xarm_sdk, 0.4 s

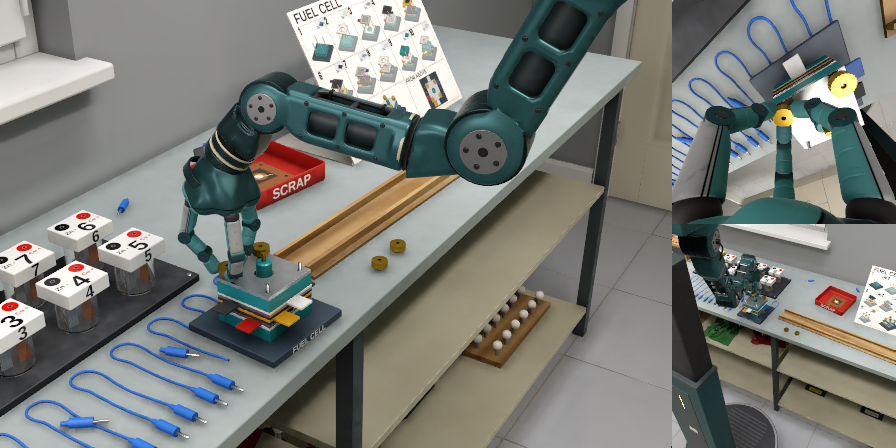R 517 156 99, -1 -1 -100, -88 -48 1, 17, tips 0 -17 150, 14 8 151, -15 8 151. Base. Camera -245 933 744, 53 -70 -48, -80 -60 0
arm.set_servo_cartesian([517.4, 156.0, 99.3, 179.2, -0.1, -61.2])
arm.set_gripper_position(98)
arm.move_thumb(0.0, -17.0, 150.5)
arm.move_index(14.2, 8.2, 150.9)
arm.move_middle(-14.7, 8.5, 151.1)
base.move(0.0, 0.0, 0.0)

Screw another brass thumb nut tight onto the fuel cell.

arm.set_servo_cartesian([517.5, 156.1, 104.2, 179.4, -0.2, -61.2])
arm.set_gripper_position(198)
arm.move_thumb(0.0, 13.0, 131.7)
arm.move_index(-22.0, -12.9, 118.9)
arm.move_middle(22.5, -13.6, 117.0)
